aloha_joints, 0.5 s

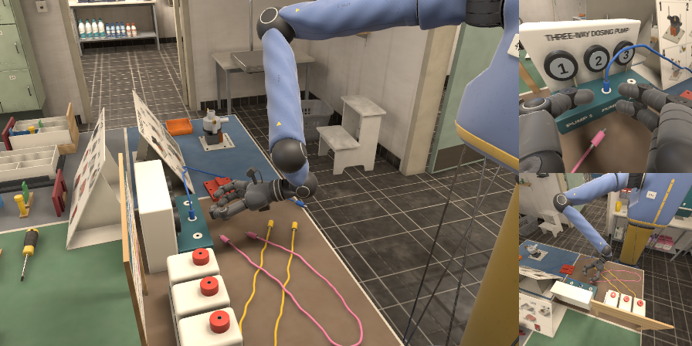R joints 77 45 -124 115 -54 -96 -85, 741 -373 117, 84 -41 -34, -46 -89 -6, 34, tips 0 -29 159, 15 28 160, -15 28 160. Torso joints 875. Base. Camera 900 581 764, -26 -83 -49, -96 30 0
[1.345, 0.789, -2.171, 2.002, -0.945, -1.673, -1.479, 0.22, 0.000, -0.029, 0.159, 0.015, 0.028, 0.160, -0.015, 0.028, 0.160, 0.875, 0.000, 0.000, 0.000]

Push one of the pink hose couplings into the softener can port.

[1.258, 0.936, -1.836, 2.128, -1.188, -1.293, -1.162, 0.23, 0.000, -0.029, 0.159, 0.015, 0.028, 0.160, -0.015, 0.029, 0.160, 0.876, 0.000, 0.000, 0.001]
